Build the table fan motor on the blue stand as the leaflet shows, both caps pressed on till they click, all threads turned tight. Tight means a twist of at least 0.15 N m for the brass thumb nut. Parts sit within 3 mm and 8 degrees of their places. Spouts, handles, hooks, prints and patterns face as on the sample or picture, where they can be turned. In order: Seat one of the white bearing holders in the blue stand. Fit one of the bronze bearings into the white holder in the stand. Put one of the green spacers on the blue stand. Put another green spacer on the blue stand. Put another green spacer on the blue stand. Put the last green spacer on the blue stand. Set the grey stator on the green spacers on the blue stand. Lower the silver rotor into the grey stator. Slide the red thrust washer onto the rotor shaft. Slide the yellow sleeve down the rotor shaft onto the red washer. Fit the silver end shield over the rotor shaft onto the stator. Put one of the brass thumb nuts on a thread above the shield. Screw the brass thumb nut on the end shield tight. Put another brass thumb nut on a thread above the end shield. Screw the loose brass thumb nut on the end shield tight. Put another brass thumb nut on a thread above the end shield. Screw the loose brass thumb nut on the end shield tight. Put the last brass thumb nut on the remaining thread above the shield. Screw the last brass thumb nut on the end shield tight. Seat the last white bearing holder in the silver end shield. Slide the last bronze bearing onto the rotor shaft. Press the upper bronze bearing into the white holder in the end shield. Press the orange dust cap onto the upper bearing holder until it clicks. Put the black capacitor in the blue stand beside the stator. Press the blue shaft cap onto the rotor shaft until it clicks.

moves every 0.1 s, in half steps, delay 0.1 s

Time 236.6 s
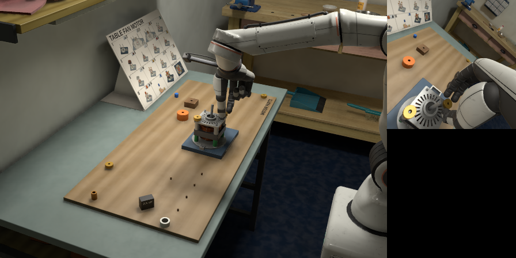C530 R530655552500600500529500596027t521542676i534590678m509590678r486557591l469556580e623572492

R492468496500494500500l501500502
R480466489500490500500l501500502
R463462482500484500500l500500503
R441468470500476500500
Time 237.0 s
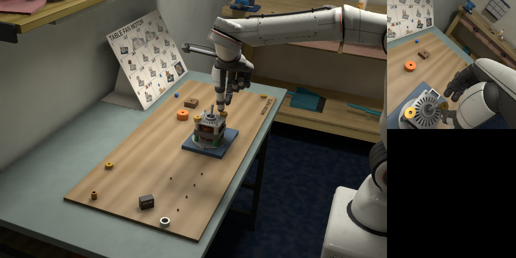C530 R526647550500600500523500597028t521542677i534590678m509591678r486557594l470556583e623572492

R421476459500468500500
R413490455501464502500
R411498455499462503500
R411506455499462503500
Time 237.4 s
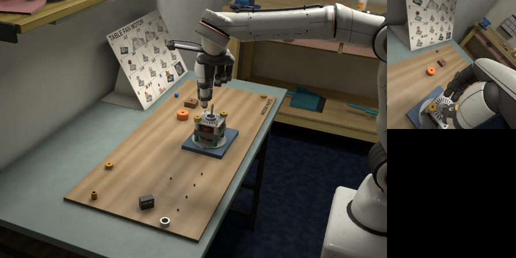C530 R509643541501600501499499600028t521542677i534590678m509591678r486557594l469556585e615574492

R412510456499462503500
R411514455499462503500
R408518454501462504500
R411522455499462506500
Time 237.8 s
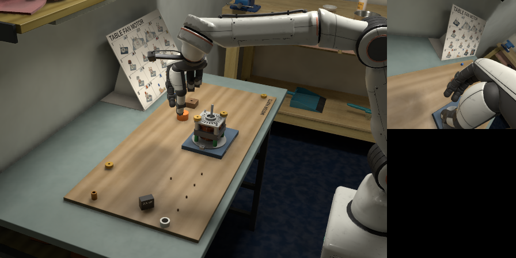C530 R492645533501600501474499597028t521542677i534590678m509591678r486557594l469556585e607577491

R411526455498462504500
R411528455498462504500
R411532455501462504500
R412534456499462506500
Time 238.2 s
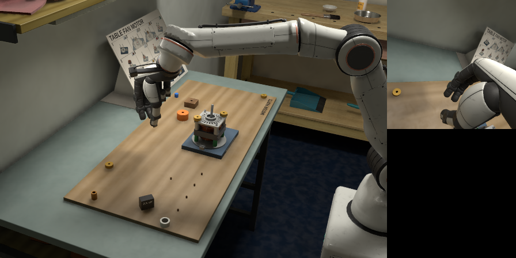C530 R469651521501600501445500584028t521542677i534590678m509591678r486557594l469556585e593584490

R417538460498466504500
R431536467498472504500
R449530475499478506500
R466522482499484506500
